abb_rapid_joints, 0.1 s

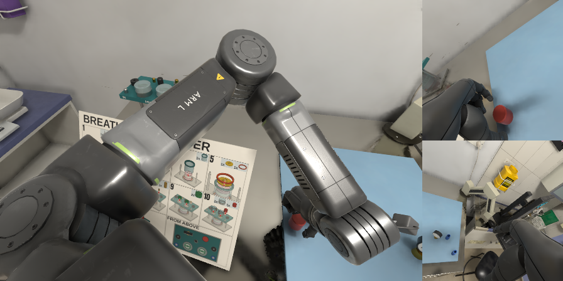R joints 122 65 -61 94 89 -115 28, 365 -388 483, 0 0 -100, 100 0 0, 96, tips 15 -12 123, 21 106 124, 4 106 125, -13 107 122, -28 104 102. L joints 101 5 -115 115 71 -96 152, 363 26 61, 0 0 -100, -75 -66 -1, 42, tips 15 -7 125, 15 -85 125, 6 -43 74, -10 -40 66, -22 -39 60. Torso joints 377. Base. Head 41 45. Camera 53 51 549, 53 47 -71, 66 -75 0
T_ROB_R: MoveAbsJ [122.1,65.0,-60.6,93.9,89.5,-114.9,28.2], vmax, fine, tool0;
T_ROB_R: g_MoveTo 96.0;
T_ROB_R: Set_thumb [15.0,-12.1,123.1];
T_ROB_R: Set_index [21.1,105.7,124.2];
T_ROB_R: Set_middle [4.0,106.3,125.3];
T_ROB_R: Set_ring [-12.5,106.7,121.6];
T_ROB_R: Set_little [-28.1,104.4,102.2];
T_ROB_L: MoveAbsJ [101.2,5.2,-115.3,114.9,71.5,-96.0,151.7], vmax, fine, tool0;
T_ROB_L: g_MoveTo 41.9;
T_ROB_L: Set_thumb [15.2,-7.2,124.6];
T_ROB_L: Set_index [14.8,-85.0,125.2];
T_ROB_L: Set_middle [6.4,-43.3,74.1];
T_ROB_L: Set_ring [-10.1,-40.3,65.9];
T_ROB_L: Set_little [-21.6,-39.1,59.5];
Set_torso [376.7];
Set_base [0.0,0.0,0.0];
Set_head [41.2,45.1];

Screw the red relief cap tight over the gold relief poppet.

T_ROB_R: MoveAbsJ [122.2,65.0,-60.6,93.8,89.5,-115.0,28.2], vmax, fine, tool0;
T_ROB_R: Set_thumb [14.9,-12.0,123.1];
T_ROB_L: MoveAbsJ [100.0,4.6,-117.3,113.3,70.4,-94.0,152.1], vmax, fine, tool0;
T_ROB_L: g_MoveTo 36.4;
T_ROB_L: Set_thumb [15.2,-11.2,124.6];
T_ROB_L: Set_index [14.8,-80.0,125.2];
T_ROB_L: Set_middle [6.4,-44.0,73.5];
T_ROB_L: Set_ring [-10.1,-40.3,66.0];
T_ROB_L: Set_little [-21.0,-39.1,59.0];
